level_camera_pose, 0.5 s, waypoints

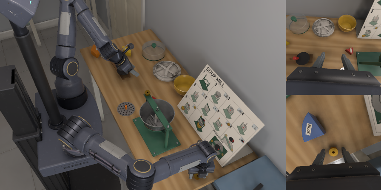R 254 1209 550, 0 100 0, 100 0 6, 54. L -44 1040 1075, 53 82 23, 39 0 -92, 54. Base. Camera 1225, 0 76 65, 100 0 0
R564802387500600500600500506054 L489760519553582523539500408054 B500500500

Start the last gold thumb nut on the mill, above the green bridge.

R563803388501600500600499506014
